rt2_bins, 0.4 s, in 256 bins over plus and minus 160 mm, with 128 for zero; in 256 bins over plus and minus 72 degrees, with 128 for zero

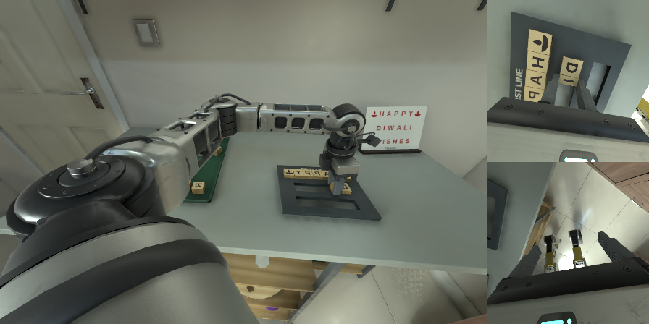R 386 -116 184, 0 0 -100, 0 -100 0, 110. L 522 171 35, 15 -14 -98, -68 -73 0, 33. Base. Head 52 37. Camera 93 68 386, 49 63 -61, 79 -62 0

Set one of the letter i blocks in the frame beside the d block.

0 128 128 128 128 128 128 0 129 128 128 128 128 128 153 128 128 128 128 128
